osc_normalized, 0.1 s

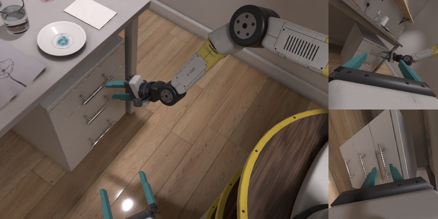R 813 -112 61, 84 17 -51, 52 -1 86, 44. L 528 184 184, 79 -61 -7, -54 -74 40, 110. Camera 329 419 1066, 24 -49 -84, -82 -56 9

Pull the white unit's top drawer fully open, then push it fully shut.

[0.004, 0.001, -0.006, 0.000, 0.000, 0.000, 0.20, 0.000, 0.000, 0.000, 0.000, 0.000, 0.000, -1.00]
